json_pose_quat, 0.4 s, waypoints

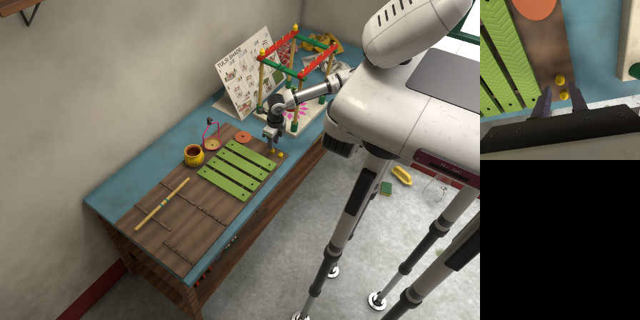R 555 -146 70, 0 0 -100, -2 -100 0, 33. Base. Camera 53 775 1189, 38 -52 -76, -81 -59 -1
{"arm": {"position": [0.555, -0.146, 0.070], "rotation": [0.000, -1.000, 0.009, 0.002], "gripper": 0.033}, "base": [0.000, 0.000, 0.000]}

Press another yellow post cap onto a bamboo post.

{"arm": {"position": [0.555, -0.146, 0.061], "rotation": [0.000, -1.000, 0.005, 0.002]}}
